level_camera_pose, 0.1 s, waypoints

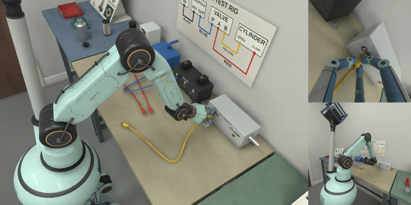R 284 869 737, 70 60 39, 68 -40 -62, 13, tips 0 -14 145, 10 5 144, -15 9 147. Base. Camera 924, 2 73 68, 100 -2 0
R571717434570560539568460438013t500500500i500500500m500500500 B500500500

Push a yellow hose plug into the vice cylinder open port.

R572717435570560539568460438000t500508496i495498497m510493495
